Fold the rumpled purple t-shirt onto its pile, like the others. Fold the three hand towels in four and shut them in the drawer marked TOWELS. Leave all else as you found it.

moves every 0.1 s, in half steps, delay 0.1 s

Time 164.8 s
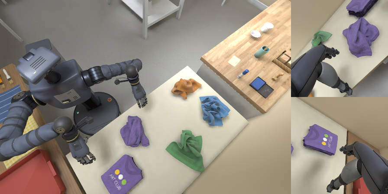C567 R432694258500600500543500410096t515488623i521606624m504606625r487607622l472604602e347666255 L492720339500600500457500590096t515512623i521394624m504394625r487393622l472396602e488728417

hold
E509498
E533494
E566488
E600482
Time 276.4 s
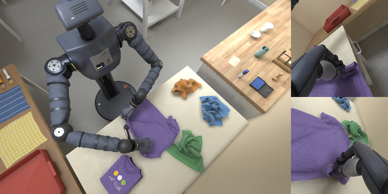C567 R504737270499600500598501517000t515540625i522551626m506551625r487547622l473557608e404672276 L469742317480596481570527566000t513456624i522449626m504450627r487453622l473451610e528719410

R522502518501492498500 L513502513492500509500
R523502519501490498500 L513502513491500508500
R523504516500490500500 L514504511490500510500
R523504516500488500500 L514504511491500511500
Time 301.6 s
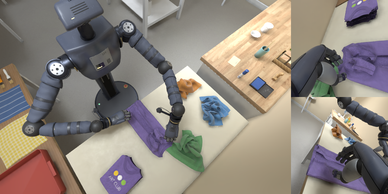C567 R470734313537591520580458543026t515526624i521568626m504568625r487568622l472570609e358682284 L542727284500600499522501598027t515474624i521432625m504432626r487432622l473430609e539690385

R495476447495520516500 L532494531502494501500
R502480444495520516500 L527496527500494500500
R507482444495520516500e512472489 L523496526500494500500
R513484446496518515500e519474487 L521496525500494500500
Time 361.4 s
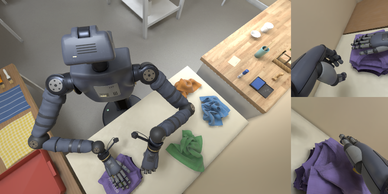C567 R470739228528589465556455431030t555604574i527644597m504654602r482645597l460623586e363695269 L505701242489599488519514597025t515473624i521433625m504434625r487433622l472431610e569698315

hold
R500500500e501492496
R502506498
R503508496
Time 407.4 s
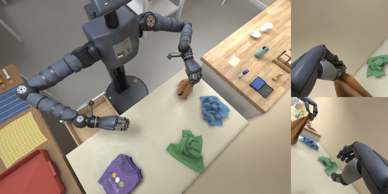C567 R475694293564576499576436498044t515517624i521576625m504576625r487577621l472579609e355660325 L575676349525576440487564575000t517461625i522449626m505451625r487453621l473451609e581685469

L487424474501500506500
L489424476498502506500
L488426477496502505500
L488426477496500505500
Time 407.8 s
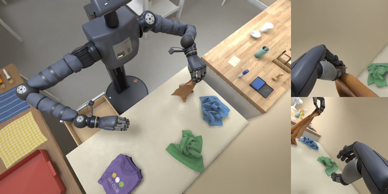C567 R475694293565576499576435498044t515517624i521576625m504576625r487577621l472579609e355660325 L573662344522577439485564575000t517461625i522449626m505451625r487453621l473451609e584682458

L486426476497500503500
L486426473497500503500
L484428475496500505500
L483428476495500503500
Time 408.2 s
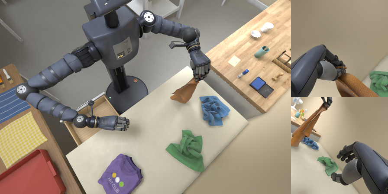C567 R475694293564576499576436498044t515517624i521576625m504576625r487577621l472579609e355660325 L570646339519576438484565574000t517461625i522449626m505451625r487453621l473451609e586676444

L484432479496502502500
L485440483497502503500
L489454486497500503500
L493468489
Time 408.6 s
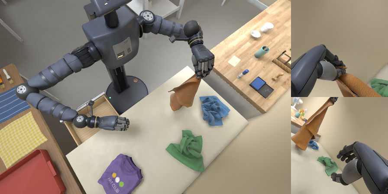C567 R475694293565576499576435498044t515517624i521576625m504576625r487577621l472579609e355660325 L566632334517575436483566573000t517461625i522449626m505451625r487453621l473451609e586669432

L497482495
hold
hold
hold
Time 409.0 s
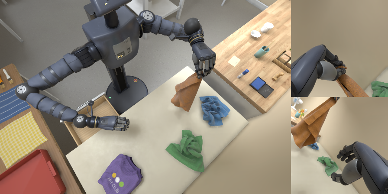C567 R475694293565576499576435498044t515517624i521576625m504576625r487577621l472579609e355660325 L565629333517575436482567572000t517461625i522449626m505451625r487453621l473451609e586666429

hold
hold
hold
hold
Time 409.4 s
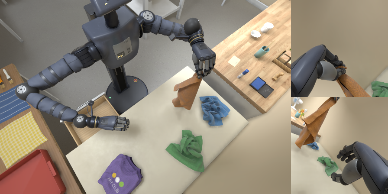C567 R475694293565576499576435498044t515517624i521576625m504576625r487577621l472579609e355660325 L565629333517575436482567572000t517461625i522449626m505451625r487453621l473451609e586666429

hold
hold
hold
hold
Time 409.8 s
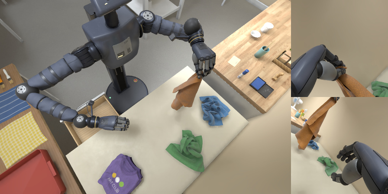C567 R475694293565576499576435498044t515517624i521576625m504576625r487577621l472579609e355660325 L565629333517575435482567572000t517461625i522449626m505451625r487453621l473451609e586666429

hold
hold
hold
hold
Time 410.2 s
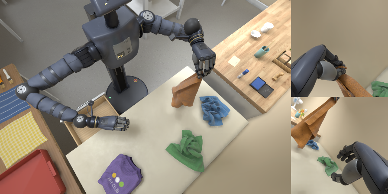C567 R475694293565576499576435498044t515517624i521576625m504576625r487577621l472579609e355660325 L565629333517575436482567572000t517461625i522449626m505451625r487453621l473451609e586666429

hold
hold
hold
hold
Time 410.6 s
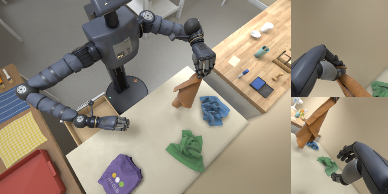C567 R475694293565576499576435498044t515517624i521576625m504576625r487577621l472579609e355660325 L565629333517575436482567572000t517461625i522449626m505451625r487453621l473451609e586666429

hold
hold
hold
hold
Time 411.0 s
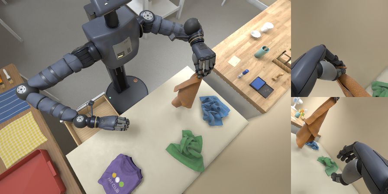C567 R475694293565576499576435498044t515517624i521576625m504576625r487577621l472579609e355660325 L565629333517575435482567572000t517461625i522449626m505451625r487453621l473451609e586666429

hold
hold
hold
hold
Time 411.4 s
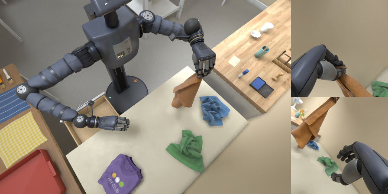C567 R475694293565576499576435498044t515517624i521576625m504576625r487577621l472579609e355660325 L565629333517575435482567572000t517461625i522449626m505451625r487453621l473451609e586666429

hold
hold
hold
hold
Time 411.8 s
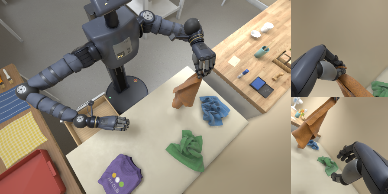C567 R475694293565576499576435498044t515517624i521576625m504576625r487577621l472579609e355660325 L565629333517575435482567572000t517461625i522449626m505451625r487453621l473451609e586666429

hold
hold
hold
hold
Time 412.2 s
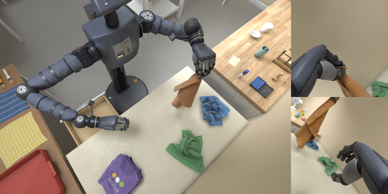C567 R475694293565576499576435498044t515517624i521576625m504576625r487577621l472579609e355660325 L565629333517575435482567572000t517461625i522449626m505451625r487453621l473451609e586666429

hold
hold
hold
hold
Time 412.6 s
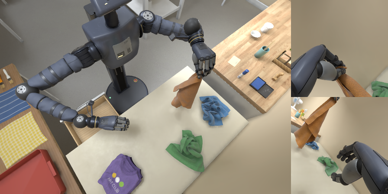C567 R475694293565576499576435498044t515517624i521576625m504576625r487577621l472579609e355660325 L565629333517575435482567572000t517461625i522449626m505451625r487453621l473451609e586666429

hold
hold
hold
hold
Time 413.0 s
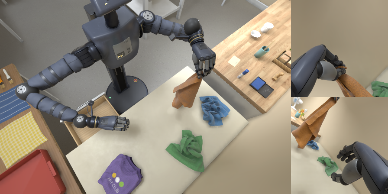C567 R475694293565576499576435498044t515517624i521576625m504576625r487577621l472579609e355660325 L565629333517575435482567572000t517461625i522449626m505451625r487453621l473451609e586666429

hold
hold
hold
hold
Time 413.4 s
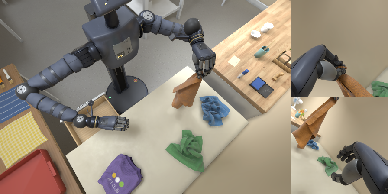C567 R475694293565576499576435498044t515517624i521576625m504576625r487577621l472579609e355660325 L565629333517575435482567572000t517461625i522449626m505451625r487453621l473451609e586666429

hold
hold
hold
hold
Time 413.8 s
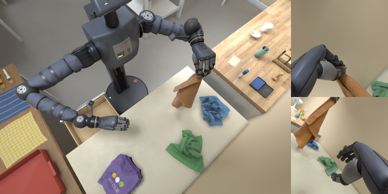C567 R475694293565576499576435498044t515517624i521576625m504576625r487577621l472579609e355660325 L565629333517575435482567572000t517461625i522449626m505451625r487453621l473451609e586666429

hold
hold
hold
hold
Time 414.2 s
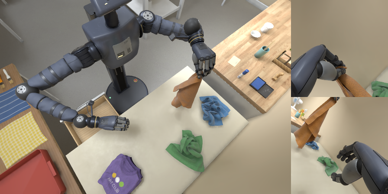C567 R475694293565576499576435498044t515517624i521576625m504576625r487577621l472579609e355660325 L565629333517575435482567572000t517461625i522449626m505451625r487453621l473451609e586666429

hold
hold
hold
hold
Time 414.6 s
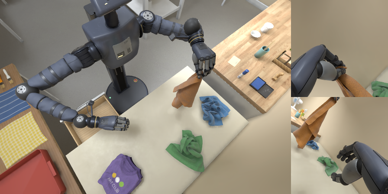C567 R475694293565576499576435498044t515517624i521576625m504576625r487577621l472579609e355660325 L565629333517575435482567572000t517461625i522449626m505451625r487453621l473451609e586666429

hold
hold
hold
hold
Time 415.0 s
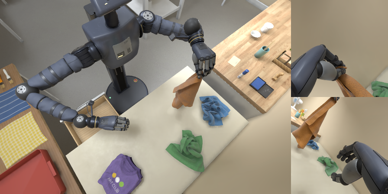C567 R475694293565576499576435498044t515517624i521576625m504576625r487577621l472579609e355660325 L565629333517575435482567572000t517461625i522449626m505451625r487453621l473451609e586666429

hold
hold
hold
hold
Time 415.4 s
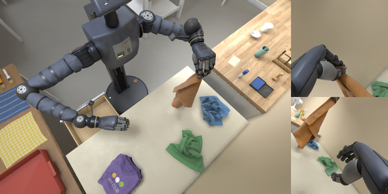C567 R475694293565576499576435498044t515517624i521576625m504576625r487577621l472579609e355660325 L565629333517575435482567572000t517461625i522449626m505451625r487453621l473451609e586666429

hold
hold
hold
hold
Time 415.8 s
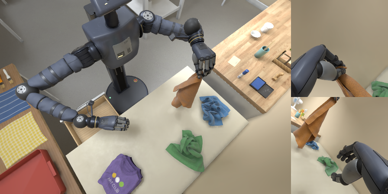C567 R475694293565576499576435498044t515517624i521576625m504576625r487577621l472579609e355660325 L565629333517575435482567572000t517461625i522449626m505451625r487453621l473451609e586666429

hold
hold
hold
hold
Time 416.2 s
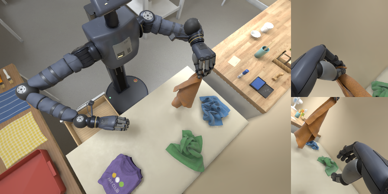C567 R475694293565576499576435498044t515517624i521576625m504576625r487577621l472579609e355660325 L565629333517575435482567572000t517461625i522449626m505451625r487453621l473451609e586666429

hold
hold
hold
hold
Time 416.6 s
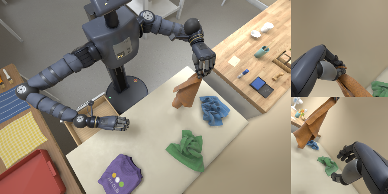C567 R475694293565576499576435498044t515517624i521576625m504576625r487577621l472579609e355660325 L565629333517575435482567572000t517461625i522449626m505451625r487453621l473451609e586666429

hold
hold
hold
hold
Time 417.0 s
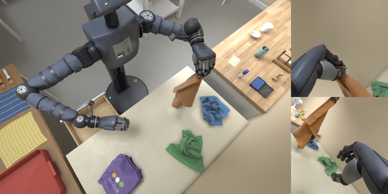C567 R475694293565576499576435498044t515517624i521576625m504576625r487577621l472579609e355660325 L565629333517575435482567572000t517461625i522449626m505451625r487453621l473451609e586666429

hold
hold
R499500502501500498500
R499498502504500498500
R497496503505502497500
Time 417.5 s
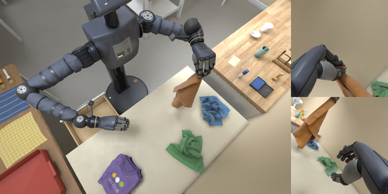C567 R475694293565576499576435498044t515517624i521576625m504576625r487577621l472579609e355661325 L565629333517575435482567572000t517461625i522449626m505451625r487453621l473451609e586666429

R499496504508502493500
R499496507512502492500
R498494509513502490500
R498492509514500489500e494520511
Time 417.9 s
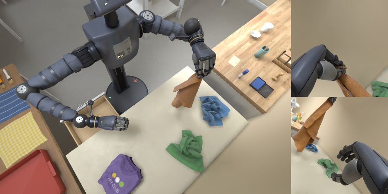C567 R475693294568573503573432493044t515517624i521576625m504576625r487577621l472579609e354662326 L565629333517575435482567572000t517461625i522449626m505451625r487453621l473451609e586666429

R500490510517500485500
R501488511522502482500
R503488513524502480500
R506484512525502479500e501534508
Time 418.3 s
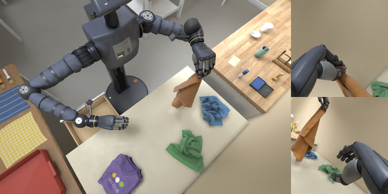C567 R475691297575565512566427482044t515517624i521576625m504576625r487577621l472579609e353666328 L565629333517575436482567572000t517461625i522449626m505451625r487453621l473451609e586666429

R508482512527502476500e500540510
R513478513528500471500e507542503
R516478513529500470500e509540502
R517474511532500470500e513542500
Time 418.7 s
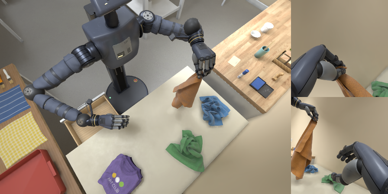C567 R477686300586546522551421467044t515517624i521576625m504576625r487577621l472579609e354674329 L565629333517575435482567572000t517461625i522449626m505451625r487453621l473451609e586666429

R521474512532500470500e518544497
R525472510535498469500e525546492
R531472510535498469500e530544488
R535474508537496470500e537542483
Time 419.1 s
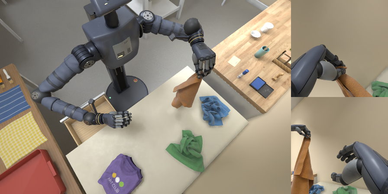C567 R482679302593519531533422447044t515517624i521576625m504576625r487577621l472579609e357683328 L565629333517575435482567572000t517461625i522449626m505451625r487453621l473451609e586666429

R539476509538496472500e540540479
R544480510539494475500e546536475
R548482513538492479500e549528471
R553484514537492483500e554524469
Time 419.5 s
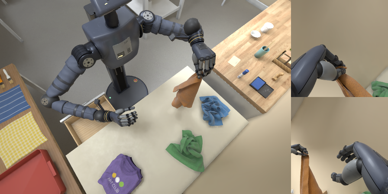C567 R490673305593489535520434427044t515517624i521576625m504576625r487577621l472579609e366692324 L565629333517575436482567572000t517461625i522449626m505451625r487453621l473451609e586666429

R557490518536490488500e558520467
R564494523535488492500e560512464
R565498527532488498500e561502462
R565504532529488503500e560496464
